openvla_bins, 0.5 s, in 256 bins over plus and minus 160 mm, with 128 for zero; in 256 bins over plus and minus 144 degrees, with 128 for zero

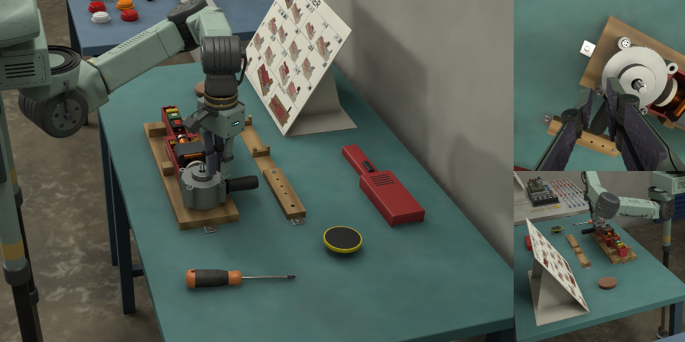R -71 -6 1555, -3 83 55, -67 -42 61, 16. Base. Camera 974, 3 -83 -55

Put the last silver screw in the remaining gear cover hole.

169 98 170 129 106 113 33 128 128 128
